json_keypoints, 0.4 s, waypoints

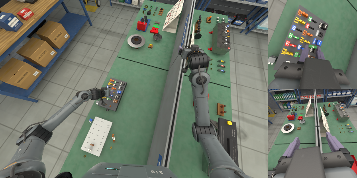R 684 -314 511, 85 -19 -49, -16 -98 9, 94. L 497 236 149, 43 -28 -86, -7 -96 28, 28. Base. Camera 216 3 974, 36 2 -93, 6 -100 0
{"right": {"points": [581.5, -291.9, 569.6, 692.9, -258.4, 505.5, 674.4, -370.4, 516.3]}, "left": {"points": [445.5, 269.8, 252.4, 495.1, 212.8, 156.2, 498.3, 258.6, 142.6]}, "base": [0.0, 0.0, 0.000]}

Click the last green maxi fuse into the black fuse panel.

{"right": {"points": [581.6, -291.9, 569.7, 693.0, -258.3, 505.6, 674.6, -370.3, 516.3]}, "left": {"points": [551.1, 227.2, 235.7, 615.3, 197.6, 138.2, 620.4, 216.9, 137.7]}, "base": [-0.1, 0.1, 0.000]}
